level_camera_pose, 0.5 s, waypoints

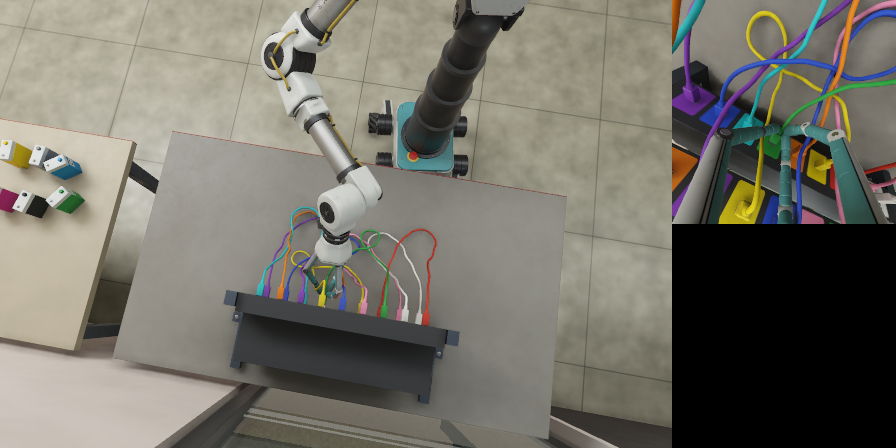R -26 1138 54, -11 81 -57, 99 1 -17, 4, tips 0 -13 200, 6 3 198, -3 5 197. Base. Camera 1218, 0 98 20, 100 0 0
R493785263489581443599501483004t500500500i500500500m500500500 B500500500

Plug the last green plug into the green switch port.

R493784259490580441599501484000t500515494i494497497m508481493
